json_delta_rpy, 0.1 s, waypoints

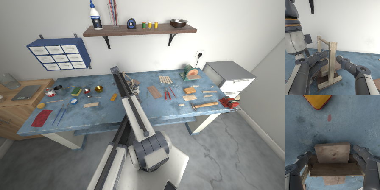R 644 -543 30, -1 -21 -98, 98 -20 3, 106, tips 0 -62 145, 12 61 147, -12 62 147. L 530 -576 115, 76 -65 -2, -65 -76 1, 19, tips 0 18 144, 12 -18 146, -12 -18 146. Camera 10 -64 750, 41 -53 -74, -79 -61 0

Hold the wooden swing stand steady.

{"right": {"position": {"x": 0.0, "y": -0.5, "z": -10.2}, "grip": 0.86, "thumb": {"thumb_x": 0.0, "thumb_y": -0.8, "thumb_z": -0.3}, "index": {"index_x": 0.0, "index_y": 0.7, "index_z": -0.4}, "middle": {"middle_x": 0.0, "middle_y": 0.8, "middle_z": -0.4}}, "left": {"position": {"x": 7.0, "y": -4.2, "z": -1.0}, "rotation": {"roll": -0.5, "pitch": 0.3, "yaw": 0.7}, "grip": 0.21, "thumb": {"thumb_x": 0.0, "thumb_y": 4.8, "thumb_z": 1.1}, "index": {"index_x": 0.0, "index_y": -2.5, "index_z": 0.4}, "middle": {"middle_x": 0.0, "middle_y": -2.5, "middle_z": 0.4}}}
